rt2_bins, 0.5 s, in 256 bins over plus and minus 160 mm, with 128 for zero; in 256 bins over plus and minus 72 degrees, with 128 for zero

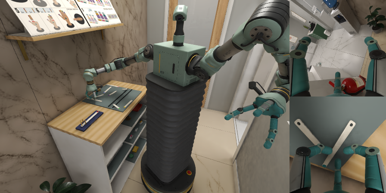R 404 -611 28, 0 0 -100, 88 47 0, 31, tips 0 -24 132, 21 12 133, -20 12 133. L 250 523 392, 90 -12 -41, -26 -92 -30, 142, tips 0 82 147, 71 -41 147, -71 -41 147. Base. Camera 761 600 732, -53 -68 -51, -78 63 -1

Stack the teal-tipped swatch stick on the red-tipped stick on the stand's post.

0 128 128 114 128 127 128 198 128 128 128 128 128 128 128 128 128 128 128 128 128 128 128 0 128 128 128 128 128 128 128 128 128 128 128 128
